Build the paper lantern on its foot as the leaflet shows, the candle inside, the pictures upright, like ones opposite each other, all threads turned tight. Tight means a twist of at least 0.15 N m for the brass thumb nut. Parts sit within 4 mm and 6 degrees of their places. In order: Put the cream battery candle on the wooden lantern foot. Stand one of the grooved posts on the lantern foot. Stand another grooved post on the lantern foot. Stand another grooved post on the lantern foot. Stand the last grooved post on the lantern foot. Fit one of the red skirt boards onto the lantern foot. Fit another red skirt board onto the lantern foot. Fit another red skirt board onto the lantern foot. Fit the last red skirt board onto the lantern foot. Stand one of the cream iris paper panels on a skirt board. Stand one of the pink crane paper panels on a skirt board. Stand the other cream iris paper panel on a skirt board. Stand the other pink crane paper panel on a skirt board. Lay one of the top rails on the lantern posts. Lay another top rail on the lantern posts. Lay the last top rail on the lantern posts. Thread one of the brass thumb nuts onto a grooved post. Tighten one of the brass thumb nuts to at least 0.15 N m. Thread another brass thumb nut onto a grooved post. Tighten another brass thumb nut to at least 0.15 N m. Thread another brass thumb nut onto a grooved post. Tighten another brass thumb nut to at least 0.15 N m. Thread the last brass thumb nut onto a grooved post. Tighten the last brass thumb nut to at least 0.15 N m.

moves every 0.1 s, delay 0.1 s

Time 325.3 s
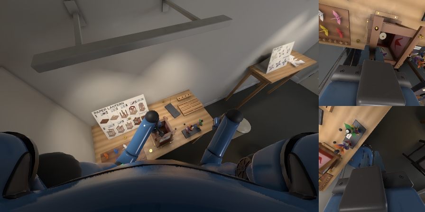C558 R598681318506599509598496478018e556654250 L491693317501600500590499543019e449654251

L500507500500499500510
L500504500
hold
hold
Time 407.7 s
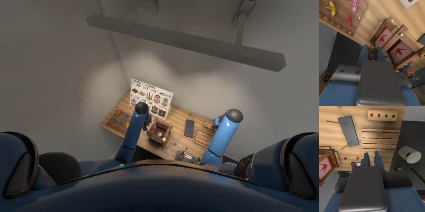C558 R598681318506599509598496478018e556654250 L476687329501600501600499505025e450653257

L510494507501481499500
L510494508502482499500
L510494508501482499500
L510495507501482498500
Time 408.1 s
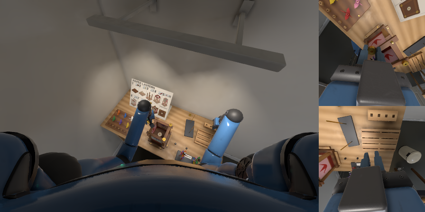C558 R598681318506599509598496478018e556654250 L481685332501600503594498533025e452653261

L509495507501482498500
L509495507501481499500
L510494507500481499500
L510494507500482498500
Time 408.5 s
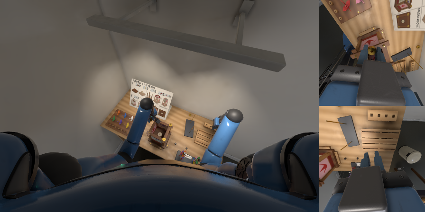C558 R598681318506599509598496478018e556654250 L485683335502600505581496559025e454652265

L510494508500482498500
L510495507500482499500
L510495507501482499500
L510495507500482498500
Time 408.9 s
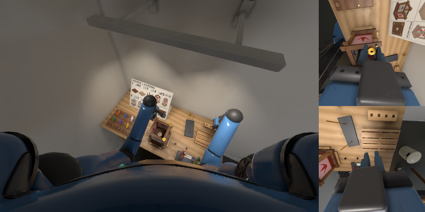C558 R598681318506599509598496478018e556654250 L489681339503600505561494579025e456651268

L508499506499485499500
L506503505498489501500
L504506503497493501500
L501507501497497501500
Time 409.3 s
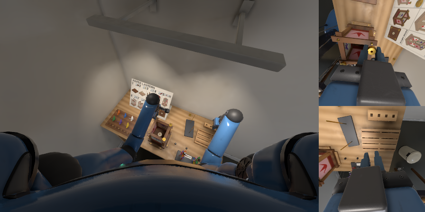C558 R598681318506599509598496478018e556654250 L493681342502600504544496590025e459649272

L500507500497499501500
L500504500498500501500
hold
L500500500
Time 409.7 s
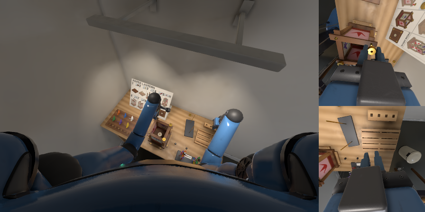C558 R598681318506599509598496478018e556654250 L493684342500600500542500591025e459649273

hold
hold
L501504499
L502508498
L502510498500500501500
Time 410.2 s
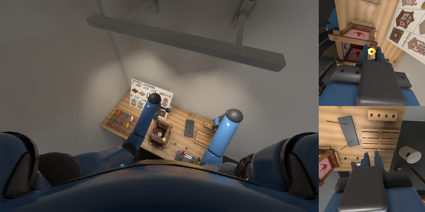C558 R598681318506599509598496478018e556654250 L493686341500600500542500591025e459649272

L502510498
L502508499
L501506499
L500505500
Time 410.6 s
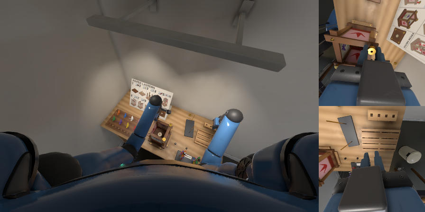C558 R598681318506599509598496478018e556654250 L494689341499600500542500591025e459649272

L500504500
L500504500
L500504500
hold
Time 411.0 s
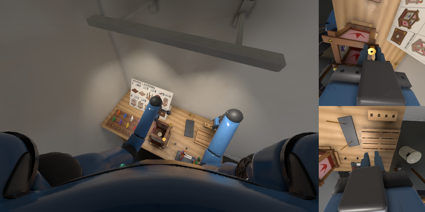C558 R598681318506599509598496478018e556654250 L494691341500600500542500591025e459649271

hold
hold
L500501499
L500502499500504500500
L500501500500523500500
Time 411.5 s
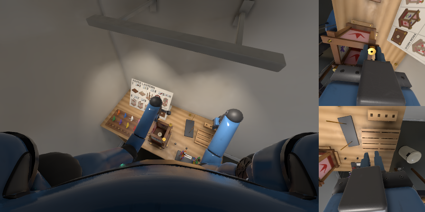C558 R598681318506599509598496478018e556654250 L494692341500600500545500590025e459650271

L500500500500543500500
L500500500500552500500
L500500500500553500500
L500500500500554500500
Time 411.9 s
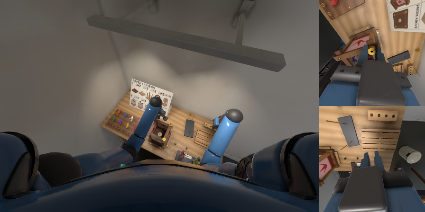C558 R598681318506599509598496478018e556654250 L494692341500600500593500537025e459650271

L500500500500554500500
L500500500500554500500
L500500500500553500500
L501500500500554501500
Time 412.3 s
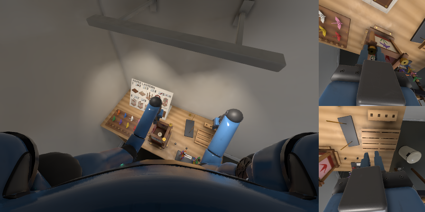C558 R598681318506599509598496478018e556654250 L494692341500600500591500458025e459650271

L501500500500554501500
L500500500500554500500
L500500500500554500500
L500500500500554500500
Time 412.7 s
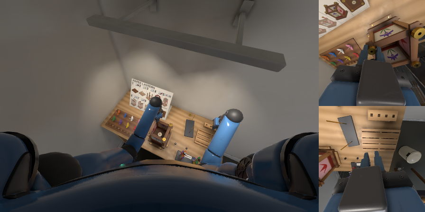C558 R598681318506599509598496478018e556654250 L494692341500600500530501405025e459650271

L501500500500554500500
L501500500500554500500
L500500500500553500500
L500500500500553500500
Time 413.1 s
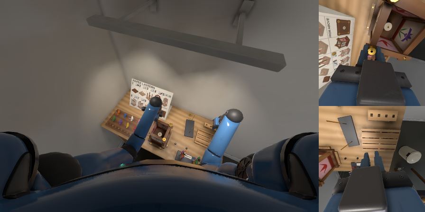C558 R598681318506599509598496478018e556654250 L494692341500600500451500413025e459650271

L500500500500554500500
L500500500500554500500
L500500500500554500500
L500500500500554500500
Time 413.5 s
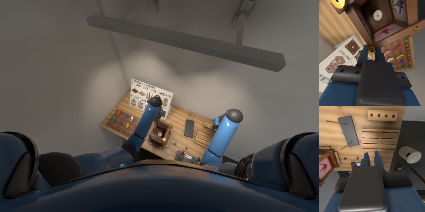C558 R598681318506599509598496478018e556654250 L494692341500600500403500477025e459650271

L500500499500550500510
L500500499500531500508
L500500500500511500500
hold
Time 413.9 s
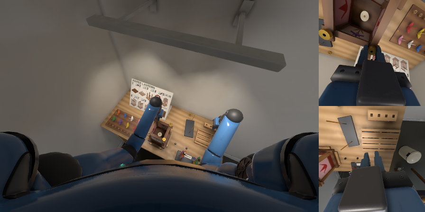C558 R598681318506599509598496478018e556654250 L494692341499600500403499525033e459650271

hold
hold
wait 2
L500500500500477500500
L500500499500454500500
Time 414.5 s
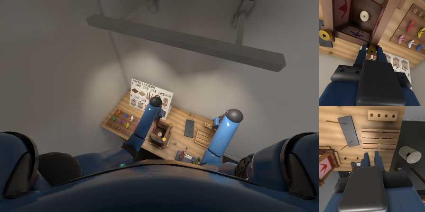C558 R598681318506599509598496478018e556654250 L494692341499600500401499511033e459650271

L500500499501447500500
L500500500501447500500
L500499500500447500500
L500499500500447500500
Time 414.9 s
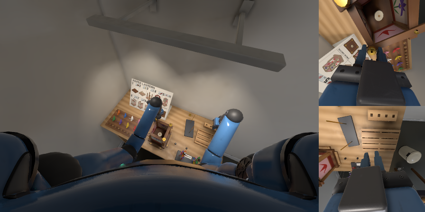C558 R598681318506599509598496478018e556654250 L494692341499600500424500435033e459650271

L500500500500447500500
L500500500500447499500
L500500500501446499500
L500500500500446500500
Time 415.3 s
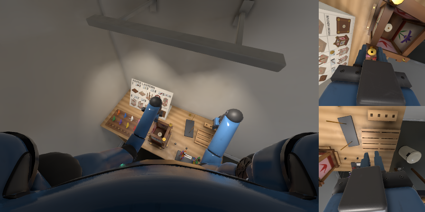C558 R598681318506599509598496478018e556654250 L494692341500600501495501400033e458650271

L500499500500447500500
L500499500500447500500
L500500499500447500500
L500500500500447500500
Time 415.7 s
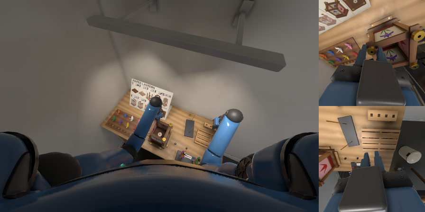C558 R598681318506599509598496478018e556654250 L494692341499600500569501428033e459650271

L500500500500447500500
L500500500500447500500
L500500500501446500500
L500499500501446499500
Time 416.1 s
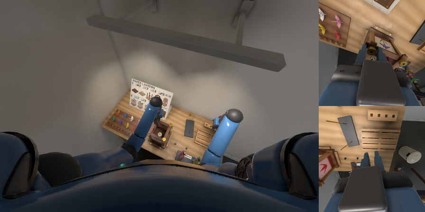C558 R598681318506599509598496478018e556654250 L494692341499600500600501501033e459649271

L500499499500447499500
L500500500500447500500
L500500500500447500500
L500500500500447500500
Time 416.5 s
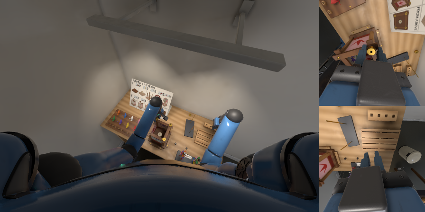C558 R598681318506599509598496478018e556654250 L494692341499600500568500573033e459649271

L500500500501446500500
L500500500501446500500
L500500499500447499500
L499499500500451499500
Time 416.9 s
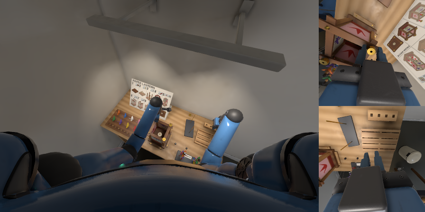C558 R598681318506599509598497478018e556654250 L494692341500600500493500600033e459650271

L499499500500470500500
L500500500500489500500
hold
L500500500500500500467
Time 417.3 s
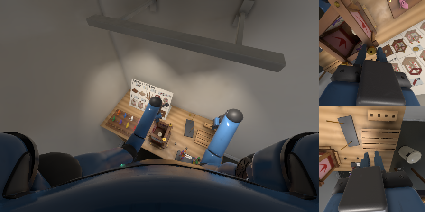C558 R598681318506599509598496478018e556654250 L494692341500600500465500594033e459650271

hold
hold
hold
hold
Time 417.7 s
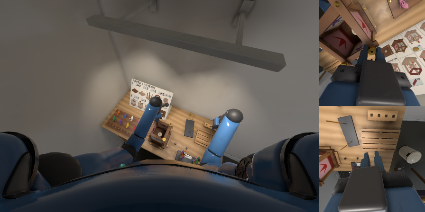C558 R598681318506599509598496478018e556654250 L494692341500600500466500594025e459650271

hold
L500499499500523500500
L500499499500546500500
L500499500500553500500
L500499500500553500500
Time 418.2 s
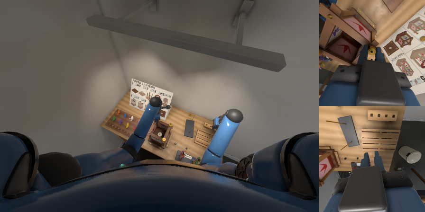C558 R598681318506599509598496478018e556654250 L494692341500600500510500600025e459650271

L500499500500553500500
L501499500500553500500
L501499500500553500500
L500499500500554500500
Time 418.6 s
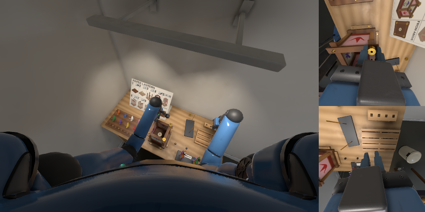C558 R598681318506599509598496478018e556654250 L494692341500600500579500562025e459650271

L500499500500554500500
L500499500500553500500
L500499500500553500500
L500499500500554500500
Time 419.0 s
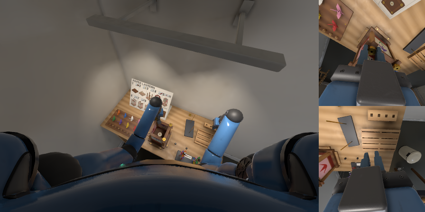C558 R598681318506599509598496478018e556654250 L494692341499600500599501484025e459650271

L500499500500554500500
L501499500500553500500
L501499500500553500500
L500499500500553500500
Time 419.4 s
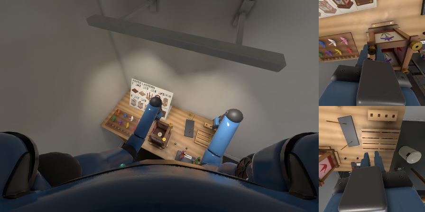C558 R598681318506599509598496478018e556654250 L494692341499600500556501417025e459650271

L500500500500554500500
L500500500500554500500
L500500500500553500500
L500500500500553500500
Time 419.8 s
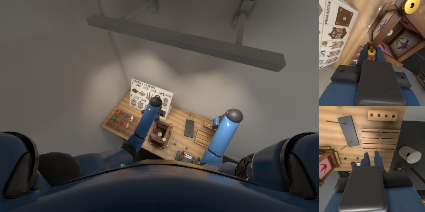C558 R598681318506599509598496478018e556654250 L494692341500600500478500402025e459650271

L500499500500554500500
L500499499500554500500
L500499499500553500500
L500499499500553500500
